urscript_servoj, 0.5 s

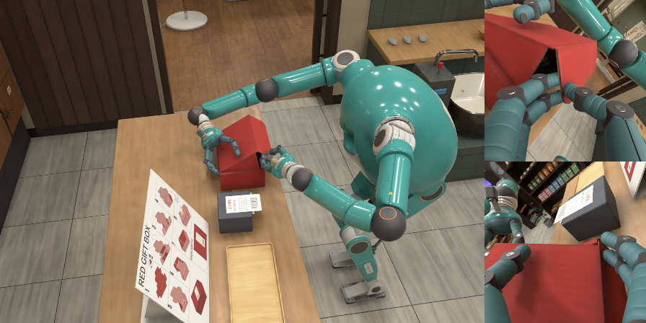R joints 102 28 -49 36 138 -86 39, 605 68 110, -36 90 -26, 79 15 -59, 84, tips 0 -50 146, 12 49 147, -12 53 146. L joints 60 88 -37 131 -51 16 -97, 459 83 133, 31 -91 -28, -66 -41 63, 0, tips 0 6 142, 12 -9 146, -12 -6 145. Torso joints 342. Base. Camera 680 1357 1218, -8 -75 -65, -99 13 -4
servoj([1.7771, 0.4930, -0.8494, 0.6361, 2.4105, -1.5031, 0.6821]) # right
rq_move(84) # right
set_thumb([0.000, -0.050, 0.146]) # right
set_index([0.012, 0.049, 0.147]) # right
set_middle([-0.012, 0.053, 0.146]) # right
servoj([1.0421, 1.5338, -0.6383, 2.2903, -0.8984, 0.2761, -1.6979]) # left
rq_move(255) # left
set_thumb([0.000, 0.006, 0.142]) # left
set_index([0.012, -0.009, 0.146]) # left
set_middle([-0.012, -0.006, 0.145]) # left
set_torso([0.342])
set_base([0.000, 0.000, 0.0000])

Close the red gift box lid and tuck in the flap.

servoj([1.7750, 0.4900, -0.8515, 0.6362, 2.4128, -1.5097, 0.6923]) # right
rq_move(116) # right
set_thumb([0.000, -0.050, 0.145]) # right
set_index([0.012, 0.050, 0.147]) # right
set_middle([-0.012, 0.039, 0.146]) # right
servoj([1.0448, 1.5356, -0.6427, 2.2875, -0.8996, 0.2712, -1.6914]) # left
set_thumb([0.000, -0.018, 0.127]) # left
set_index([0.012, 0.017, 0.130]) # left
set_middle([-0.012, 0.014, 0.133]) # left
set_base([0.000, 0.000, -0.0001])
